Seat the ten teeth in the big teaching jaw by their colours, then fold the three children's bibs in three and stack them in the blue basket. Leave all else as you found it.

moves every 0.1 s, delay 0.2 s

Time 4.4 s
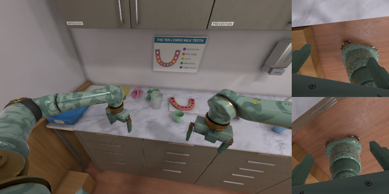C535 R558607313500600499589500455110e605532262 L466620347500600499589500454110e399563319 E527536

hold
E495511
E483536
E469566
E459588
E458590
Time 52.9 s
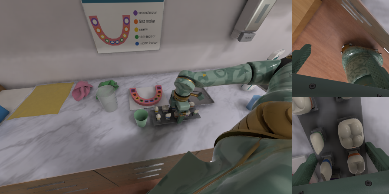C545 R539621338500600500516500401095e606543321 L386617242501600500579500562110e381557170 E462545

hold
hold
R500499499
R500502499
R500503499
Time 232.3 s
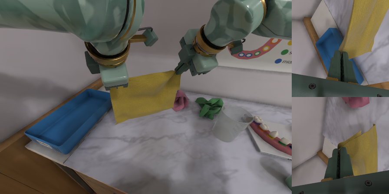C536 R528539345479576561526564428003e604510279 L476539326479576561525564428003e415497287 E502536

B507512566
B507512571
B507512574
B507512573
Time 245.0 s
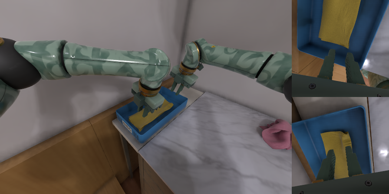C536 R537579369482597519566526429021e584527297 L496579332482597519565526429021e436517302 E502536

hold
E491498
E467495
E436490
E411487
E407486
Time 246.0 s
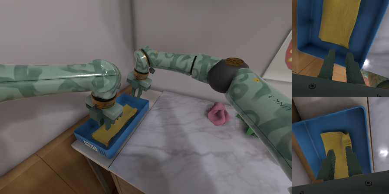C532 R481580372477597510588526460021e552528324 L458580322476597511588526460021e414519272 E479533

hold
hold
hold
hold
R510497498499504500500
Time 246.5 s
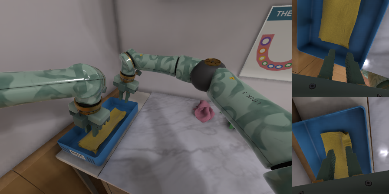C532 R470580371476597509591526467021e545528327 L451580319476597509590526466021e411519265 E475532

R521495496498509499504
R532492494497513498500
R538491493496515498500
R541491492495516498500
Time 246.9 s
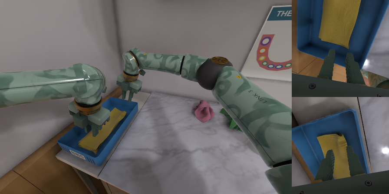C532 R476579370478597509588524458025e549527327 L451580319476597509591526466021e411519265 E475532

R543491492495517497503
R543492492495517497500
R542493492495517498500
R542495493496517498500
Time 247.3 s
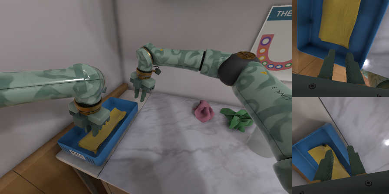C532 R496575366483598507574517435028e568523326 L451580319476597509591526466021e411519265 E475532

R542496494496517497500
R542498494496517497500
R542500495497518498503
R542502496498518498500
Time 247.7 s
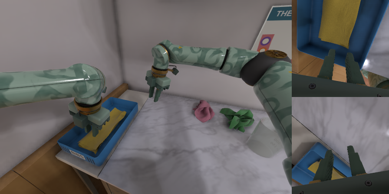C532 R514573364488599505555511417028e582522323 L451580319476597509591526466021e411519265 E475532

R541503496498517498500
R541504496497517498500
R540504496497517498500
R540504496498518498500
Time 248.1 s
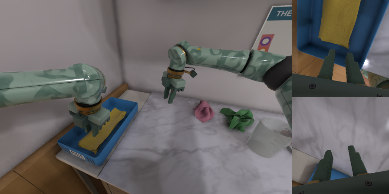C532 R531575362492600505532507406031e595524317 L451580319476597509591526466021e411519265 E475532

R541504496498518498503
R541504495498517498500
R540503496498517498500
R541504496498517498500
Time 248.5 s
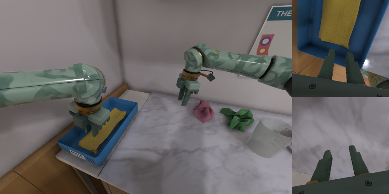C532 R549577361495600504507504400034e606528311 L451580319476597509591526466021e411519265 E475532

R540504496498517498500
R540504496498518498500
R539504496498517498500
R533503496498514498500
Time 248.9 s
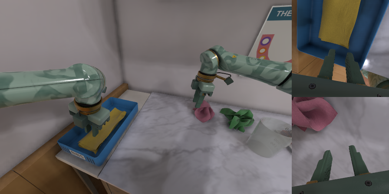C532 R566579359498600502481501402034e614532304 L451580319476597509591526466021e411519265 E475532

R525502497499510498500
R513501498500506499500
R504500499
hold
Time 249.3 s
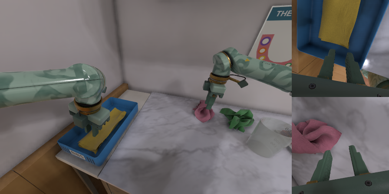C532 R577580358500600500465500406034e618536300 L451580319476597509591526466021e411519265 E475532

hold
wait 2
R500506500
R501514500
R501522500
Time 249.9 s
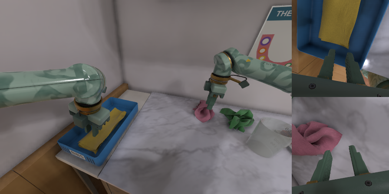C532 R577580358500600500465500406034e618536300 L451580319476597509590526466021e411519265 E475532

R501526500
R501529499
R502530500500500500500
R502530500
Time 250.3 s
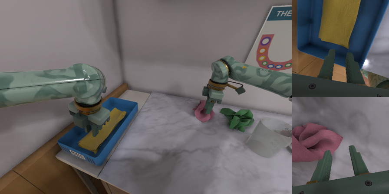C532 R577590359500600500465500406034e619539299 L451580319476597509590526466021e411519265 E475532

R501528500
R500522499e500500502
R500514499
R500507500
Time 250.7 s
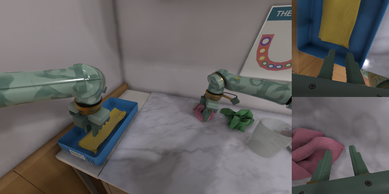C532 R578603359500600500465500406034e619540300 L451580319476597509590526466021e411519265 E475532

R501505499
R500503500
hold
hold
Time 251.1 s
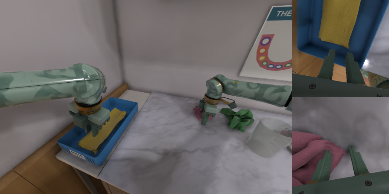C532 R578606359500600500465500406035e619540300 L451580319476597509590526466021e411519265 E475532

R501502499499500500497
hold
R500502499500500500497
hold
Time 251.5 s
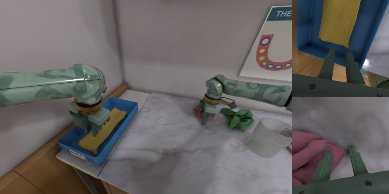C532 R578606359500600500465500406031e619540300 L451580319476597509591526466021e411519265 E475532

R500502499499500500497
hold
R500502498499500500497
hold
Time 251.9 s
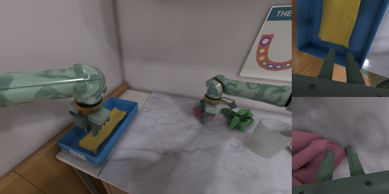C532 R578606359500600500465500406026e619540300 L451580319476597509591526466021e411519265 E475532

R500502499499500500497
hold
R501502499500500501497
hold
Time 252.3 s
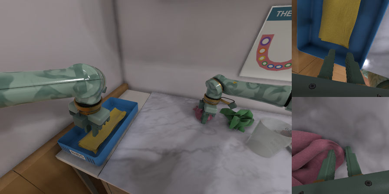C531 R578606359500600500465500406020e618540300 L451580319476597509590526466021e411519265 E475532

R500502498499500500497
hold
R500502498499500500497
hold
